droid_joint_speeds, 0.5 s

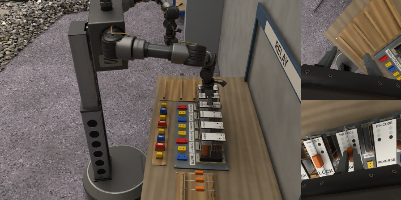R joints 89 22 -120 84 -57 -7 -14, 585 -215 195, 16 -3 -99, -21 -98 0, 13. L joints 94 42 -112 120 -72 -13 8, 454 291 267, 9 4 -99, 37 -93 0, 71. Torso joints 902. Base. Camera 101 -1559 1255, 8 80 -60, 99 -12 -3

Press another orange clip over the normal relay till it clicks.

[0.00, -0.01, 0.00, 0.00, -0.01, 0.00, 0.01, 0.73, 0.00, 0.00, 0.00, 0.00, 0.00, -0.01, 0.00, 0.36, 0.002, 0.000, 0.000, 0.000]
